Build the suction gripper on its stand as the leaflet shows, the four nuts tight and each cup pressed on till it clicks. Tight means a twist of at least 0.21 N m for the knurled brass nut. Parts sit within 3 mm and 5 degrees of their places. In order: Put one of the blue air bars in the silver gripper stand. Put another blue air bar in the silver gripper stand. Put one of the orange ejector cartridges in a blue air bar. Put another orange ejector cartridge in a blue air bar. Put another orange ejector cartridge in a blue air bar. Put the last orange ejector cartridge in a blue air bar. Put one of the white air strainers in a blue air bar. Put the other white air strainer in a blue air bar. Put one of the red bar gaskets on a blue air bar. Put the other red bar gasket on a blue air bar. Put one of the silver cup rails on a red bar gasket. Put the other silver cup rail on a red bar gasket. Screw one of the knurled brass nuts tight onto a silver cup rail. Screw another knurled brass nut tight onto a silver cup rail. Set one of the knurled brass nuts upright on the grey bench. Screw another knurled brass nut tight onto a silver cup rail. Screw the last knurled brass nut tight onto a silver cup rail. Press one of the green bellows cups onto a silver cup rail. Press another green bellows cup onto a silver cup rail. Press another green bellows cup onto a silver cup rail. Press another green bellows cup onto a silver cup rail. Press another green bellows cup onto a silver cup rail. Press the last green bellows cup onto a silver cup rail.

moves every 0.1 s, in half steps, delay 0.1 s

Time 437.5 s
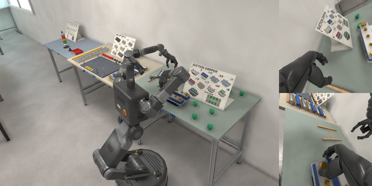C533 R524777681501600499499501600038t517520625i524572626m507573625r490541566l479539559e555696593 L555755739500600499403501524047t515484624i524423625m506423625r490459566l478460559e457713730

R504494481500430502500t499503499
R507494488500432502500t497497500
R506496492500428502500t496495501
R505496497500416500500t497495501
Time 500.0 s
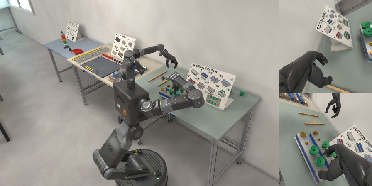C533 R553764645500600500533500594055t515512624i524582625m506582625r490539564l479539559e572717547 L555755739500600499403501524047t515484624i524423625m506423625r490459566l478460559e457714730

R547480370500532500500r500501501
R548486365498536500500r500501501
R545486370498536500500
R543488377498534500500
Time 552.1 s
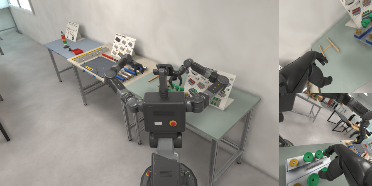C533 R558758661499600500401499511054t515513624i524581625m506582625r490541565l478540559e636738619 L476755721501600500420501439047t515484624i524423625m506423625r490459566l478460559e421714639

R631480454500528498500
R631478454500528498500
R627478455498528499500
R625478456498526499500
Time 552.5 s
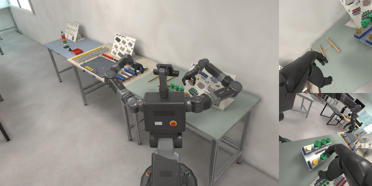C533 R585754652499600500405499531054t515513624i524581625m506582625r490540566l478540559e652738596 L476755721501600500421501439047t515484624i524423625m506423625r490459566l478460559e421714639

R616480460500522498500
R602482463500516498500
R579486471500512498500
R545490483
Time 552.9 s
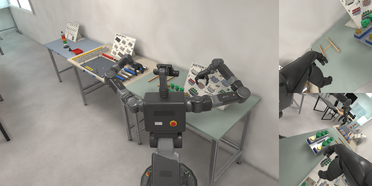C533 R608750644499600500410499544054t515513624i524581625m506582625r490540566l478540559e658737575 L476755721501600500421501439047t515484624i524423625m506423625r490459566l478460559e421714639

hold
hold
hold
hold
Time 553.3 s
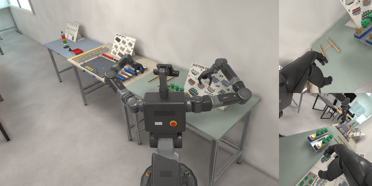C533 R612750643500600500411500546054t515513624i524581625m506582625r490540566l478540559e659737571 L476755721501600500421500439047t515484624i524423625m506423625r490459566l478460559e421714639

hold
R498498499
R496498499
L498498499
hold
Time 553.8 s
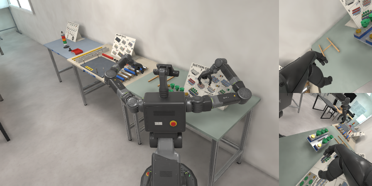C533 R612750643500600500411500546054t515513624i524581625m506582625r490540566l478540559e658737572 L476755721501600500421500439047t515484624i524423625m506423625r490459566l478460559e421714639

hold
hold
hold
hold
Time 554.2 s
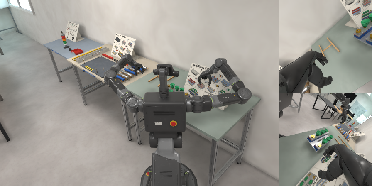C533 R612750643500600500411500546054t515513624i524581625m506582625r490540566l478540559e658737572 L476755721501600500421500439047t515484624i524423625m506423625r490459566l478460559e421714639

hold
hold
hold
hold
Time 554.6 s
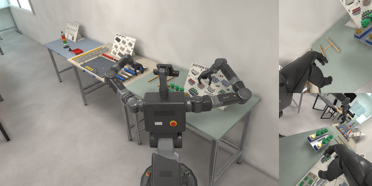C533 R612750643500600500411500546054t515513624i524581625m506582625r490540566l478540559e658737572 L476755721501600500421500439047t515484624i524423625m506423625r490459566l478460559e421714639

done
